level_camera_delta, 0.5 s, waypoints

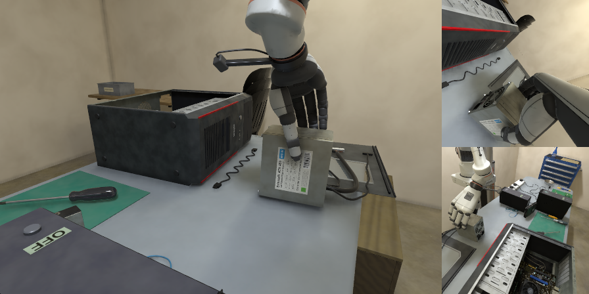R 168 184 556, 24 97 -7, 30 0 96, 80, tips 23 14 177, 30 116 178, 5 115 178, -17 113 173, -39 113 155. Camera 314, 0 33 95, 100 1 0

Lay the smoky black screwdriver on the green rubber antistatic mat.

R500500518500523500485t499530496i500482498m500490498r500496499l500500500
